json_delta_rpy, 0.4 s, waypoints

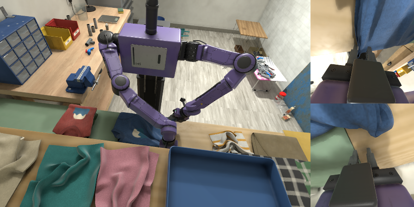R 561 181 808, 37 13 -92, 0 99 14, 28. L 288 189 807, -15 -47 -87, 8 -88 46, 28. Base. Camera 913 91 1686, -65 -2 -76, -11 99 6

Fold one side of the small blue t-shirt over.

{"right": {"position": {"x": -4.7, "y": -0.7, "z": 24.1}, "rotation": {"roll": 0.1, "pitch": 1.0, "yaw": 0.0}, "grip": 0.32}, "left": {"position": {"x": 1.3, "y": 10.4, "z": 21.4}, "rotation": {"roll": 2.9, "pitch": -0.4, "yaw": -0.8}, "grip": 0.32}}
